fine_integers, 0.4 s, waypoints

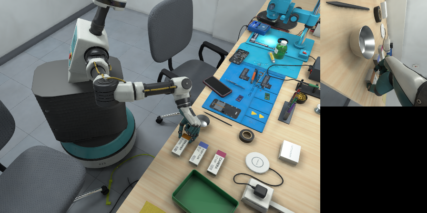R 457 -631 15, -46 -45 -77, 70 -71 0, 20, tips 15 22 124, 15 69 125, 6 43 64, -9 41 57, -21 41 52. Camera 215 -1191 911, 15 64 -75, 97 -23 -1
45672,-63125,1549,25241,10395,-9169,1973,1530,2166,12408,1523,6937,12544,623,4341,6370,-941,4066,5741,-2143,4051,5226

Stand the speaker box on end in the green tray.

45440,-64823,6642,26310,8850,-8202,565,1618,3235,12243,1687,5774,12245,623,4443,6285,-1025,4245,5609,-2114,4057,5209
